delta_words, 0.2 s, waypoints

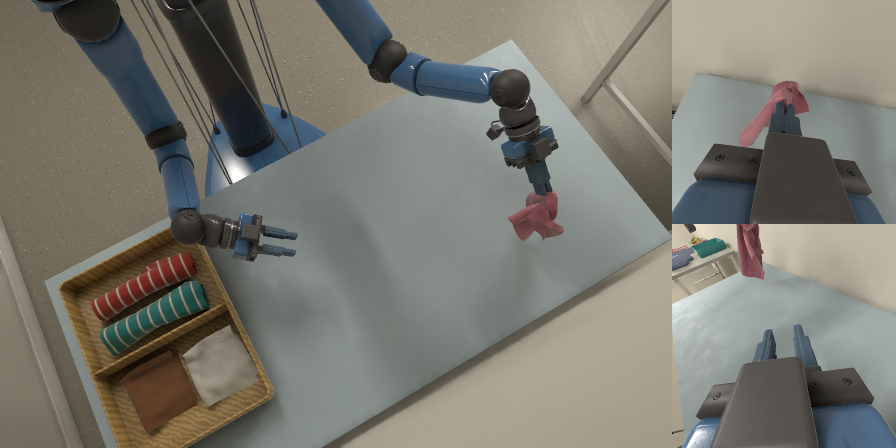R -151 1106 317, 94 33 -8, -9 0 -100, 28. L 390 1021 409, 39 59 -70, -87 0 -49, 2. Base. Camera 1318, -4 95 31, 100 4 0

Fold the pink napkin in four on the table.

R left 1 down 4 tipright 1 L left 27 up 28 near 6 tipnear 2 tipright 1 close 2 B500500500
